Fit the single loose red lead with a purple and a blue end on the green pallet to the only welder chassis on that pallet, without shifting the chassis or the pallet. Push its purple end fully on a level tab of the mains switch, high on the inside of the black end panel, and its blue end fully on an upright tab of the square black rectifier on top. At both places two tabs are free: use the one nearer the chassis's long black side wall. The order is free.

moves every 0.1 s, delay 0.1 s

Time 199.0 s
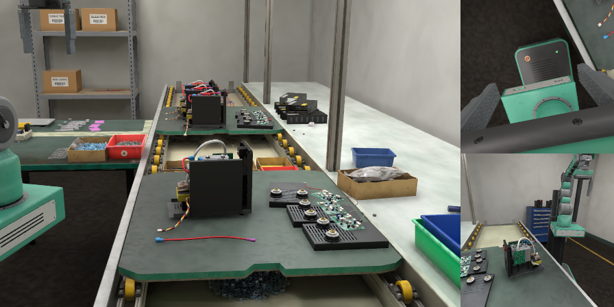C515 R389521565500600500597500476110e368477477

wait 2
R500497500
R500491500e500491500
R500482500e500482500
R500475500e500475500
R500473500e500475501
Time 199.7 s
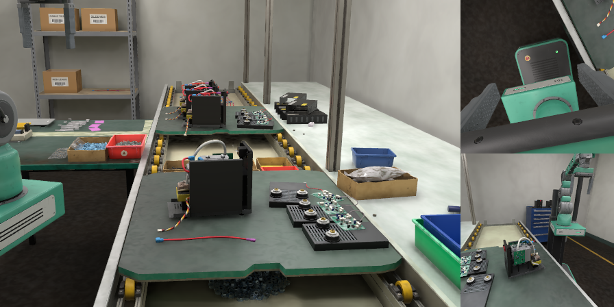C515 R389516565500600500597500476110e369474477

R500474500e500476501
R500481500e500478499
Re500486499
hold
hold
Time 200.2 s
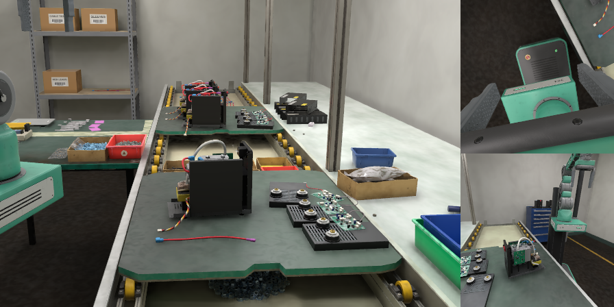C515 R389507565500600500597500476110e369464477

hold
hold
R514510498501505499460
R527521495501510499460
R535529493501513498460
R535528494501513498500
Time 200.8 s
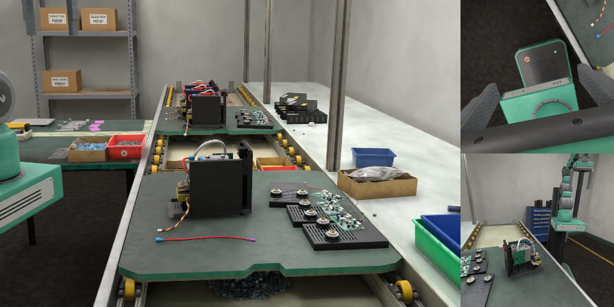C515 R393511564501600501596500471110e367464477

R534527494501513497500
R533526494501512498460
R531525494501511498460
R521518496501508498460e501518516
R509509498500504499460e501508510
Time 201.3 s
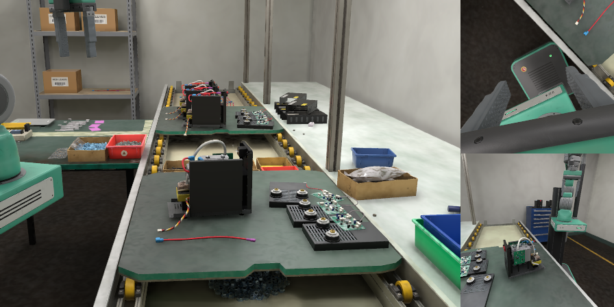C515 R409523561504600502588497452075e362471482

R502502499500501499460
R499500500500499500465
hold
hold
hold
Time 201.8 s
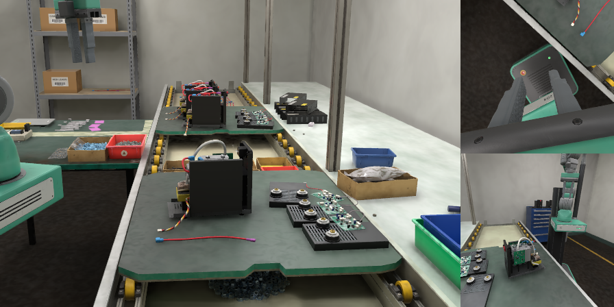C515 R412526561505600503586497449030e362473485

hold
R513509501503504504500
R527517503506508507500
R541526505508511509500
R547529505509512508500e516489523
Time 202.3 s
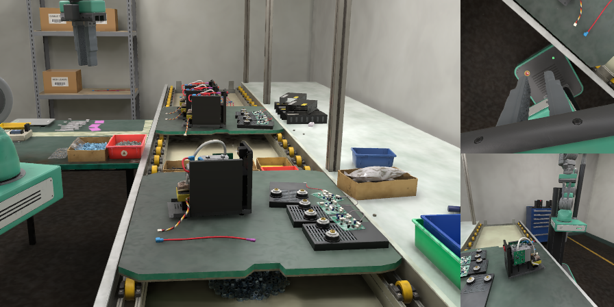C515 R416529561501600506584502445022e362471487

R550531504507513505500e518496520
R553531503505514501500
R553532503502515498500
R553531502502515497500
R552533501501515497500
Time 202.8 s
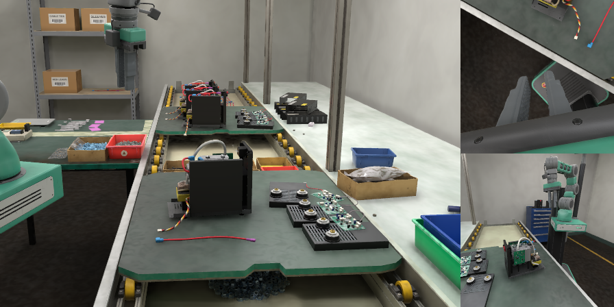C515 R439543563495599516570515430022e372469497

R552534498501516497500
R551536496500517496500
R550537493499518495500
R549539491497518495500
R548540489496519495500
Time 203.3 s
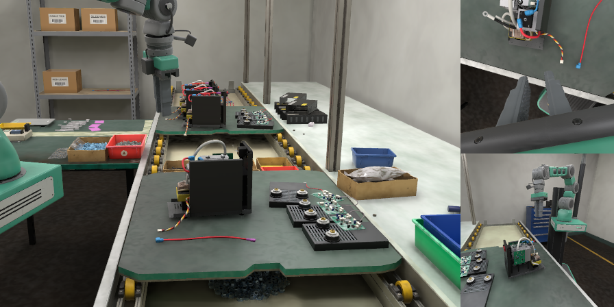C515 R463559562503599517550513414022e384472503

R547541487497519495500
R545541485497520494500
R543542483497520494500
R542542482497521495500
R541543480497521495500
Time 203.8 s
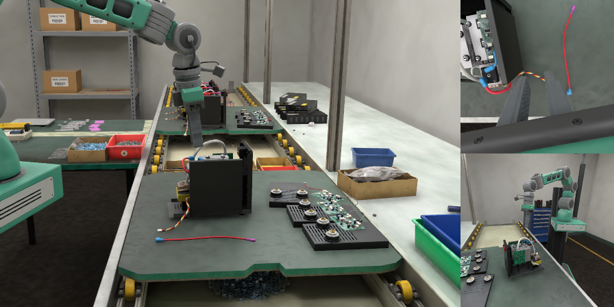C515 R485579555513599509522506403022e398478510

R540543480497521495500
R539543480497520495500
R539543480497520495500
R538545481497519495500
R535547483497516496500
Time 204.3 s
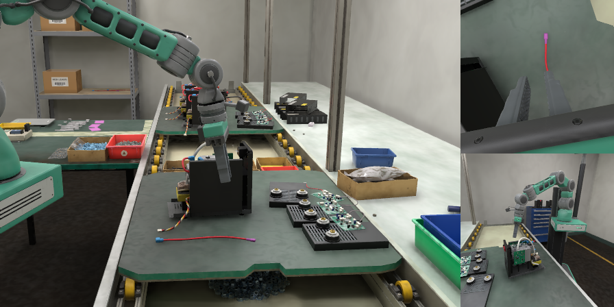C515 R503599545520598499489501401022e413489516

R529550486498512498500
R522550490500507500500
R515543495501503501500
R509533498501501501500
R506518500
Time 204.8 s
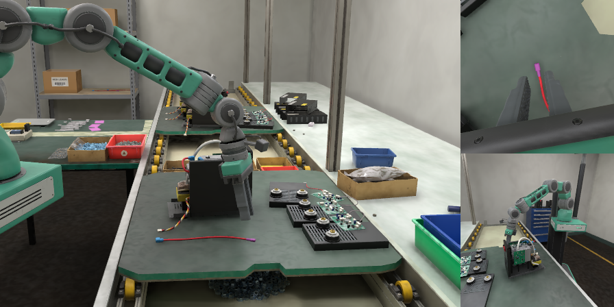C515 R516622539520598493471499404022e428506519

R502507500
hold
hold
R501505500
R503511499
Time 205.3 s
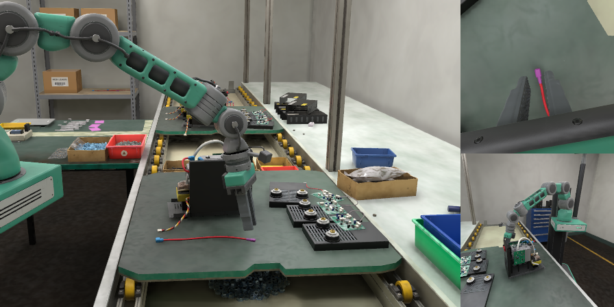C515 R517626539520598493471500404022e430509519

R503515498501500500500
R503515498
R502514499
R502511499
R501507500
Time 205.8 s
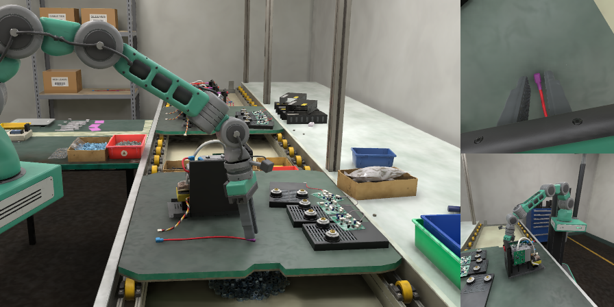C515 R518632538520598494471500404022e432513519

hold
hold
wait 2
R499501500
R500502500
R500503500
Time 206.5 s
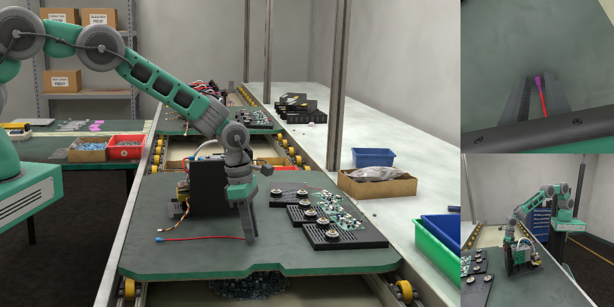C515 R519634538520598494471500404022e432514519

hold
R500502500
R500500500
hold
hold
hold
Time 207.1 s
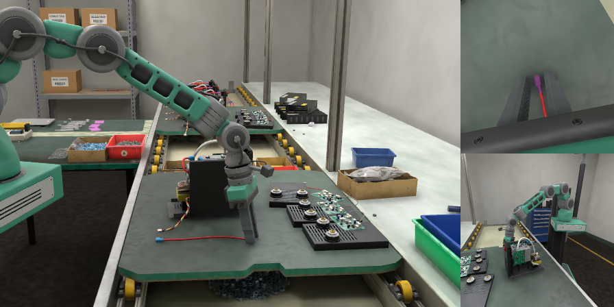C515 R519635538520598494471500404023e433515519

hold
hold
R500500500500500500478
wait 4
R500500500
hold
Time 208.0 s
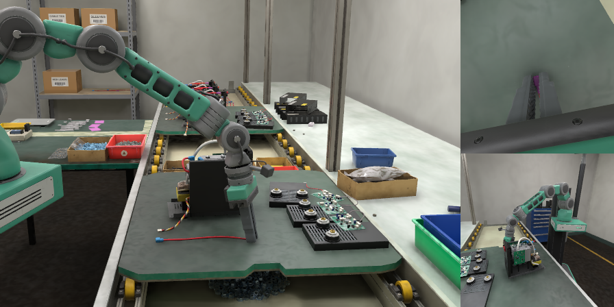C515 R519635538520598494471500404009e433515519

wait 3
R499492500
R497483501
R494470505500498500500
R489462509500495501500
R485453516500491501500
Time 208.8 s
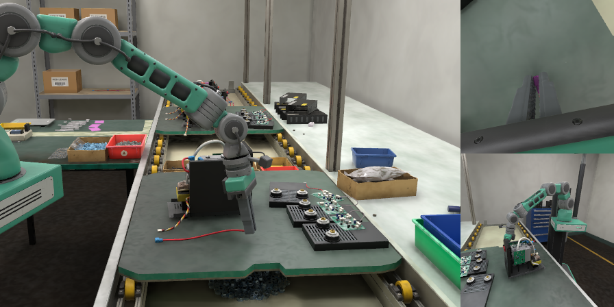C515 R517628539520598495473501404008e431511519

R481447520500488501500
R478444523500487501500
R477442524500486501500
R477443524499486502500
R478442525499486502500
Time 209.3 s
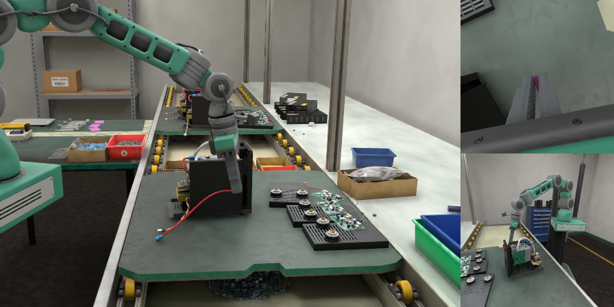C515 R508603549521598499492501400008e419494518

R478443525500486502500
R478445526500487501500
R477450532501488501500
R477459541501490501500
R478475552503493502500
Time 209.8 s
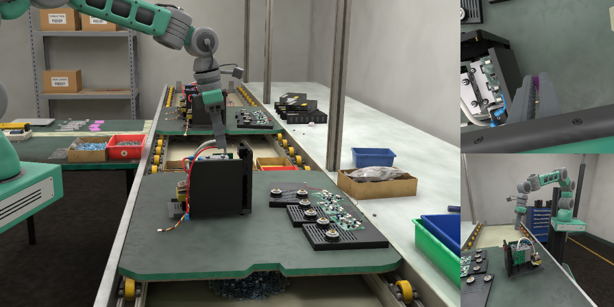C515 R497577562520598503513501401008e407482517

R484492557503496502500
R501513551503498501500
R520528540
R533537524
R538538514
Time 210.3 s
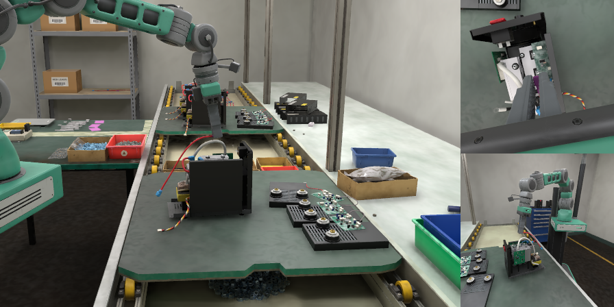C515 R497579584517598507518504402008e410486526

R532533510500500499500
R522526509
R512515506
R505506502
hold
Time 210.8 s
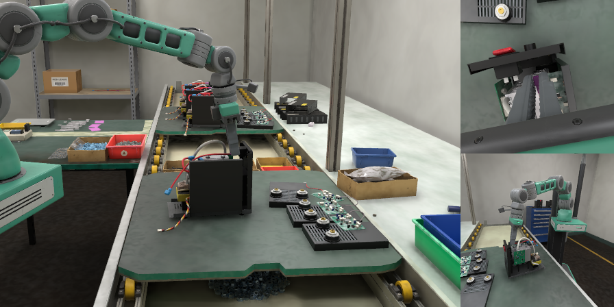C515 R508592589518598506518503402008e422499533

hold
hold
hold
hold
hold
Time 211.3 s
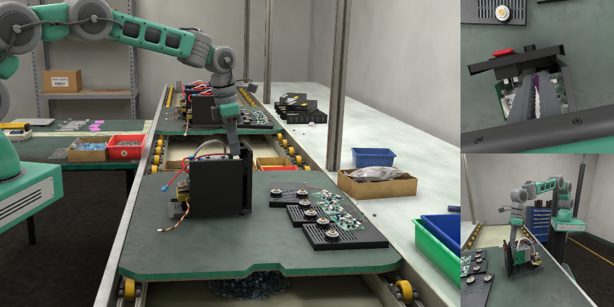C515 R508592589518598507518503402008e422499533

hold
R497500505
R495500510
R494500514500499500500
R496500513
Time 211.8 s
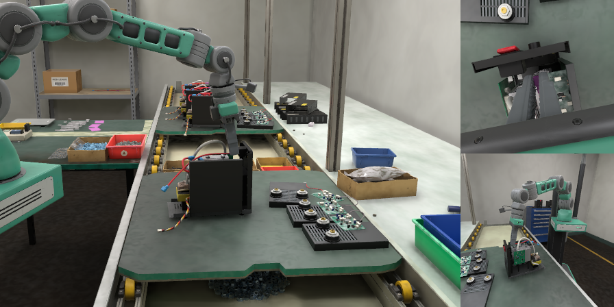C515 R507592591518598507518503402008e422500534

R498501511
R499500508
R500500505
hold
R500500501
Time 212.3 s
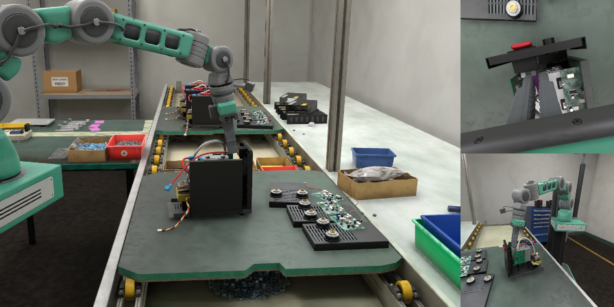C515 R506592595518598507519503402008e422501536

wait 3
R501500500
hold
R502500501
hold
R501500502
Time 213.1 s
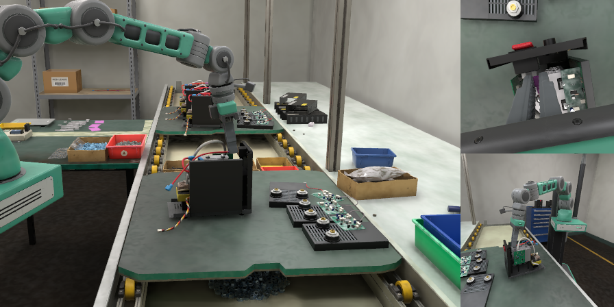C515 R506592595518598507519503402008e422502536

hold
hold
R502499502
R502499501
hold
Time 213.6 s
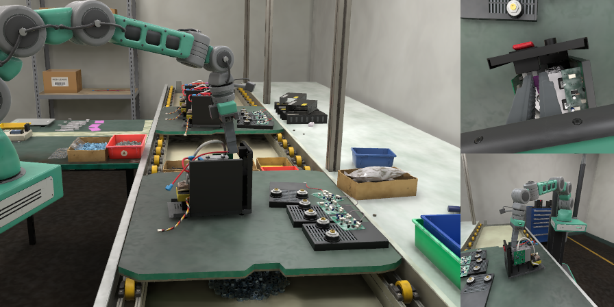C515 R506592595517598507519503402008e422502537

R502500500
hold
hold
R502500500501500500500
R502500500502500500500
R503500500503500500500
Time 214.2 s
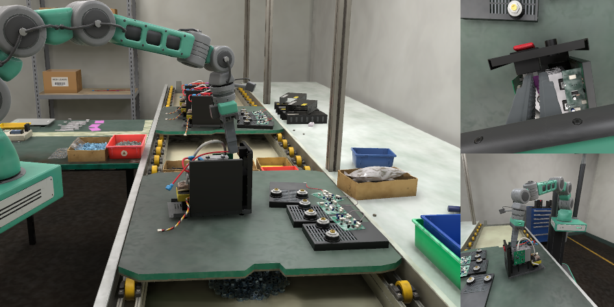C515 R506592595517598507519504402008e422502536

R504500500
hold
R503500500501501499500
hold
hold
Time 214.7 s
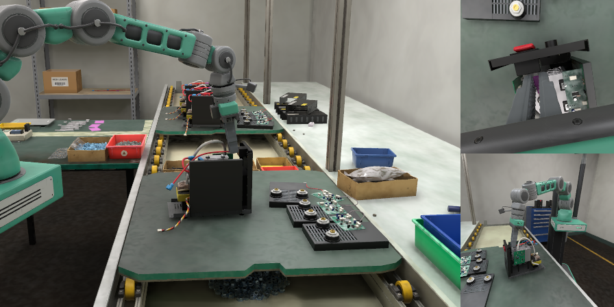C515 R506592595517598510519507402008e423502535

hold
R501500500500500500510
R500500500500500500504
hold
hold
hold
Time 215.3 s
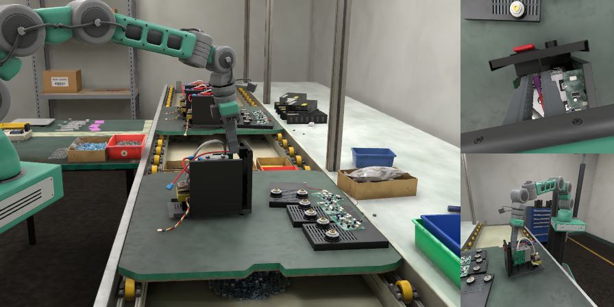C515 R507592595517598510519507402018e423501535

hold
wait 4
R499500501
hold
hold
hold
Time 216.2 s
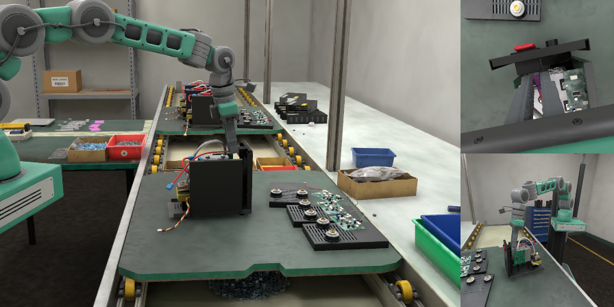C515 R506592596517598510519507402012e422501535

R502491498500499500500
R504483495500497500500
R510478487500491499500
R513482481500484499500
R514487483501480498500
R509492489501478498500
